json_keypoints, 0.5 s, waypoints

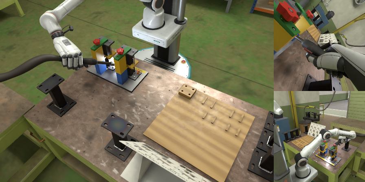R 774 -69 169, 33 13 -93, 5 99 16, 0, tips 96 81 151, 29 58 147, 10 42 106, -10 41 99, -24 40 89. Base. Camera 1265 733 981, -52 -40 -76, -56 82 -5
{"arm": {"points": [733.9, -84.1, 280.6, 773.5, -78.4, 167.0, 774.6, -58.7, 170.2], "thumb": [95.8, 80.7, 150.9], "index": [29.1, 57.7, 147.0], "middle": [9.8, 41.8, 106.5], "ring": [-9.7, 41.4, 98.8], "little": [-24.2, 40.2, 89.5]}, "base": [0.0, 0.0, 0.000]}

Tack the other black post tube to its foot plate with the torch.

{"arm": {"points": [733.1, -92.3, 282.9, 772.0, -86.7, 169.1, 773.0, -67.0, 172.1], "thumb": [80.3, 107.6, 141.4], "index": [28.5, 53.8, 145.2], "middle": [9.8, 40.8, 104.4], "ring": [-10.0, 41.6, 99.2], "little": [-25.2, 41.1, 88.5]}, "base": [0.2, -0.1, 0.000]}
